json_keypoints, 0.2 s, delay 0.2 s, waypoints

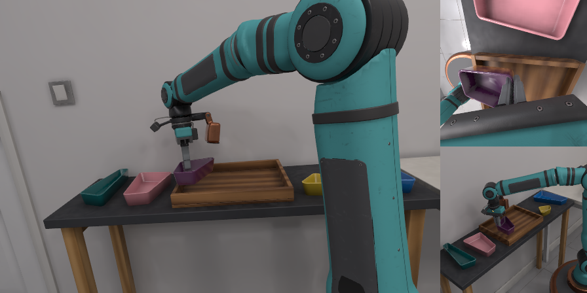R 526 350 92, -12 -3 -99, 96 24 -13, 4. Camera -272 198 348, 97 5 -25, 3 -100 -9
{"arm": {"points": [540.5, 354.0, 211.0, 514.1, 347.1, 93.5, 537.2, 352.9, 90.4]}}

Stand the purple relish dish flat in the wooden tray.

{"arm": {"points": [540.7, 353.6, 174.3, 516.3, 347.3, 56.5, 535.8, 352.4, 54.0]}}
